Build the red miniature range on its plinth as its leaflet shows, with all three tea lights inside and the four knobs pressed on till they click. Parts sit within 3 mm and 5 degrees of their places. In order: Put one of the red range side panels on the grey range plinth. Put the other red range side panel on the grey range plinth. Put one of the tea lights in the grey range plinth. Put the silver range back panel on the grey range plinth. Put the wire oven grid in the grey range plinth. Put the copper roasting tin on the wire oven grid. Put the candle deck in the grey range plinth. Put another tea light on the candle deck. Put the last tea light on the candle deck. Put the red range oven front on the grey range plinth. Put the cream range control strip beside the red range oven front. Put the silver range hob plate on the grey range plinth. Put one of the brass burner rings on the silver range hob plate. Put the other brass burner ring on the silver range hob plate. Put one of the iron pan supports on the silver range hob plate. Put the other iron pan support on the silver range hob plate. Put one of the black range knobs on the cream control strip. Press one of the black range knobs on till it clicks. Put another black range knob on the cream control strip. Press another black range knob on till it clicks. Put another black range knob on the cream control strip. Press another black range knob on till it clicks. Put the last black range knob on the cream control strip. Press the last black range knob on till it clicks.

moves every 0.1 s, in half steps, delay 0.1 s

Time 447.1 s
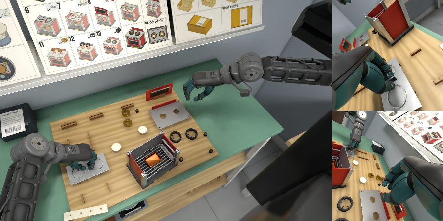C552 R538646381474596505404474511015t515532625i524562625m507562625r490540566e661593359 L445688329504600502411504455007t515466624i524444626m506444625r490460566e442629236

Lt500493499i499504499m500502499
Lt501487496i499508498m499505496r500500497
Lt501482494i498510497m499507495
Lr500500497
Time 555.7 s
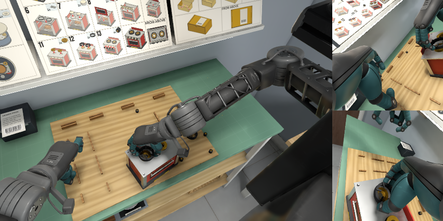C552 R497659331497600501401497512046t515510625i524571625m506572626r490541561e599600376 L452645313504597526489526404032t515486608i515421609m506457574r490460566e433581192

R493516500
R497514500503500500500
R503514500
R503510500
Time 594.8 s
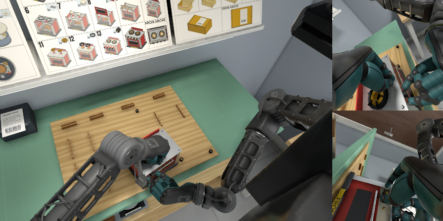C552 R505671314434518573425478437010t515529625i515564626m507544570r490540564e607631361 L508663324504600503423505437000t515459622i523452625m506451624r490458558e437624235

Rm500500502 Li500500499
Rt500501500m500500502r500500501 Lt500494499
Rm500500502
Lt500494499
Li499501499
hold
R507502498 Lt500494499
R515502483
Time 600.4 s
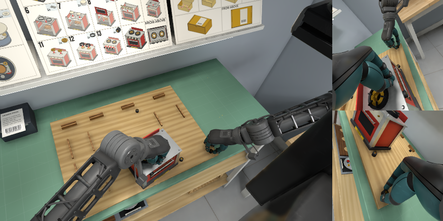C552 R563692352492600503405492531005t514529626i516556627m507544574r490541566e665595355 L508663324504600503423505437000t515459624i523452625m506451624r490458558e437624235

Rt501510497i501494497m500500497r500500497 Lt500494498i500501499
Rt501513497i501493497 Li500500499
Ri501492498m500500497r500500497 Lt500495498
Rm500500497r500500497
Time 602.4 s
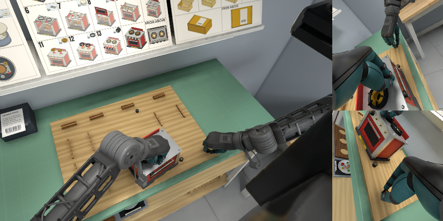C552 R556685347484596525404479519003t514532625i516557627m507544568r490542560e663599356 L508663324504600503423505437000t515459623i523452625m506451624r490458558e437624235

R467490464537486510500
R467490464537486510500 Lt500495498i500500499
R467490464536486509500
R466492465535486510500
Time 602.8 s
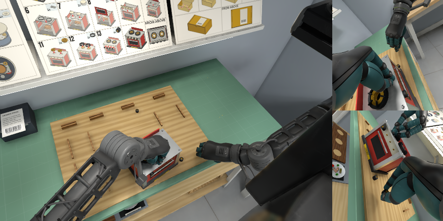C552 R548682340474585547405470502003t514532625i516557627m507544568r490542560e657609357 L508663324504600503423505437000t515459623i523452625m506451624r490458558e437624235

R466492465536486512500
R466492465537486510500e457548501
R466492465536486509500e454546501 Lt500494499i500501499
R464492468536486509500
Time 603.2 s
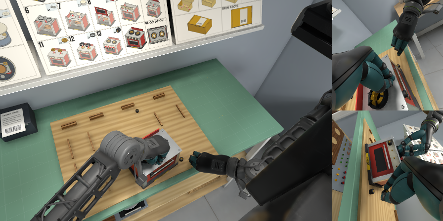C552 R540679334463568563408464485003t514532625i516557627m507544568r490542560e649619357 L508663324504600503423505437000t516459623i524452625m506451624r490458558e437624235

R466494468536486509500
R466492468537486510500 Lt500494499i499501499
R466494468536486512500
R466494468536486512500
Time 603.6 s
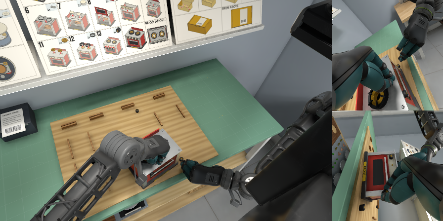C552 R532677328454550573412464469003t514532625i516557627m507544568r490542560e643625356 L508663324504600503423505437000t516459623i523452625m506451624r490458558e437624235

R466494468536486509500 Lt500494499
R466494468536486509500e455526497
R465494470536486509500
R464492471536484509500
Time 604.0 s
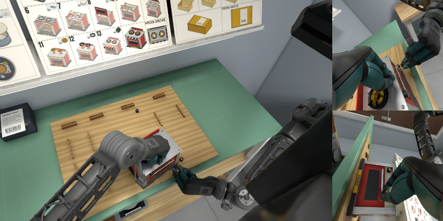C552 R523674321442523578419469449003t514532625i516557627m507544568r490542560e632633354 L508663324504600503423505437000t515458623i523452625m506451624r490458558e437624235

R465494470536486509500 Li500501499
R466494475533486509500 Lt500495498
R469496482529488508500
R476496500518492506500 Li500500499
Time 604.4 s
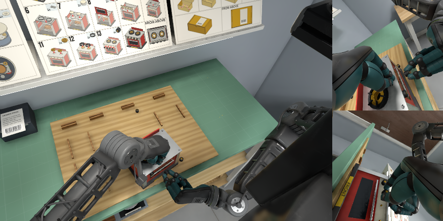C552 R515672316434501575427478436003t514532625i516557627m507544568r490542560e624637353 L508663324504600503423505437000t516458623i524452625m506451624r490458558e437624235

R480498510509496501500
R489498512 Lt499496498
hold
Lt499495499
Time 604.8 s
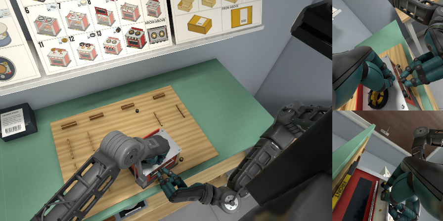C552 R512672317433497574428480434003t514532625i516557627m507544568r490542560e622636354 L508663324504600503423505437000t515459622i524452625m506452624r490458558e437624235

R504502501500500500500
Lt500494500
Li499501499
R503500500 Lt500494499
hold
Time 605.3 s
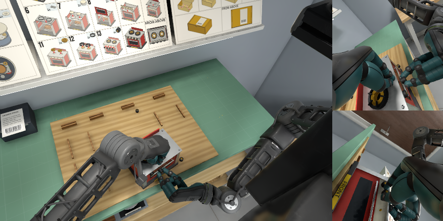C552 R512672317433497574428480434003t514532625i516557627m507544568r490542560e622636354 L508663324504600503423505437000t515458623i523452625m506451624r490458558e437624235

hold
R503500502500496500500
R505500504502494501500
R506500505502492501500e497486515
R505500504502494501500 Li500501499
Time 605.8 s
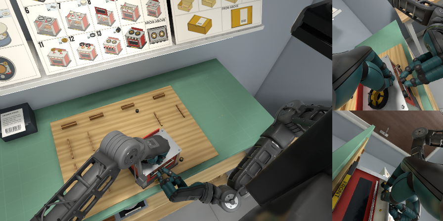C552 R512672317431496572430480432003t514532625i516557627m507544568r490542560e622635356 L508663324504600503423505437000t515458623i523452625m506451624r490458558e437624235

R505500504502496501500
Lt499495498i500500499
hold
hold
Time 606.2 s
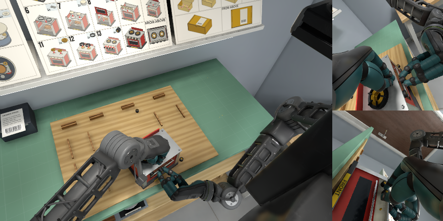C552 R513671318429495570432480430003t514532625i516557627m507544568r490542560e622634357 L508663324504600503423505437000t515458623i524452625m506451624r490458558e437624235

hold
R502500501498500499500
R500500503
R498500506498500499500 Lt500495499
R500502507 Li500501499
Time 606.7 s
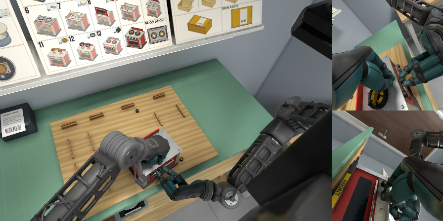C552 R512671318429496570432479430003t514532625i516557627m507544568r490542560e622634357 L508663324504600503423505437000t515459623i523452625m506451624r490458558e437624235

R501502506 Lt500494499
R500502503
R502500501 Li499501499
R503498502
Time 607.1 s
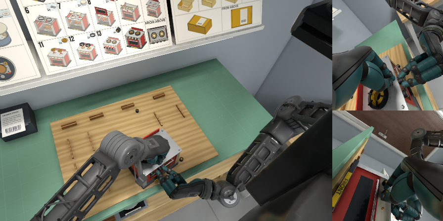C552 R512672319429497570432479430003t514532625i516557627m507544568r490542560e622634357 L508663324504600503423505437000t516458623i524452625m506451624r490458558e437624235

hold
R500500500
R500502500
R500502503
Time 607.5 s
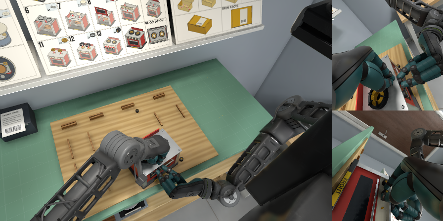C552 R511671319429497570432479430003t514532625i516556627m507544568r490542560e622633357 L508663324504600503423505437000t515458623i523452625m506451624r490458558e437624235

R502502504
R501500506 Li500501499
Lt500495498i500500499
hold
